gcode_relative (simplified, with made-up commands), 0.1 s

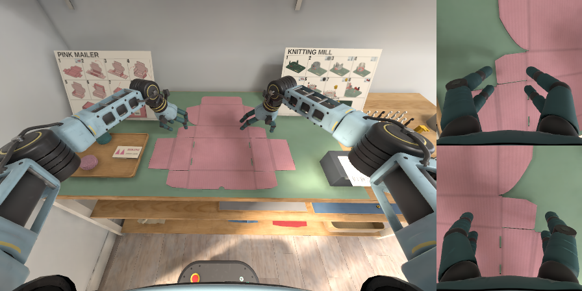R 655 -167 861, 24 14 -96, 2 -99 -14, 112, tips 19 -66 131, 19 66 131, -19 66 131, -19 -66 131. L 659 174 864, 28 -26 -92, -9 -96 25, 53, tips 19 35 131, 19 -35 131, -19 -35 131, -19 35 131. Base. Head 0 51. Camera 131 0 1372, 63 0 -78, 0 -100 0

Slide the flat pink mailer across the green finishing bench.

T1 G91 G1 X0.3 Y0.0 Z-5.5
T2 G91 G1 X0.3 Y0.1 Z-5.5 A0.0 B0.0 C0.0 S44.0
